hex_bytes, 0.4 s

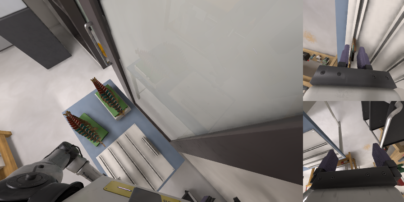R 317 736 -322, -14 95 -28, 60 -14 -79, 94. L -241 920 -264, -14 98 -14, 72 20 66, 24. Camera 980, 0 93 37, 100 0 0

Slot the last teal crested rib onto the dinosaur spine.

8008008008008008000008067FE822800800800FFF
